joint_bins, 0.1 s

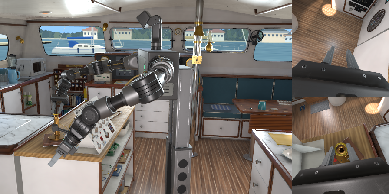R joints 77 35 -87 68 -48 19 -127, 673 -189 208, 21 64 -74, 95 -31 0, 38. L joints 86 71 -113 96 -24 -12 -81, 591 498 192, 63 -11 -77, -17 -99 0, 37. Torso joints 932. Camera 404 1560 707, -18 -96 -23, -98 18 1

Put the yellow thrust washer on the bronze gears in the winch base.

127 128 128 128 129 128 127 67 128 128 128 129 128 128 128 86 128
